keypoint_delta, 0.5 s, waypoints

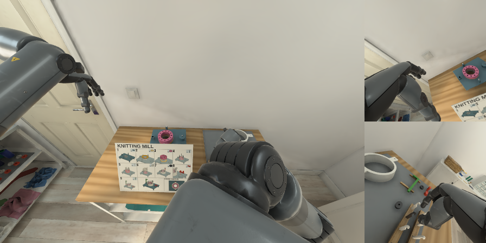R 349 663 416, 0 100 0, 100 0 -3, 8, tips 17 29 124, 25 63 125, 6 44 75, -13 41 67. L -347 257 406, -1 100 0, 15 0 -99, 96, tips 17 13 122, 29 -106 123, 6 -107 125, -18 -107 121. Base. Head -58 42. Camera 1587, 0 67 74, 100 0 0

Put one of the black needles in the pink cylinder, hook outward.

R500502500505499500496499500t506502500i500500499m500499501r500500500 L499500500 B500500500 E503499
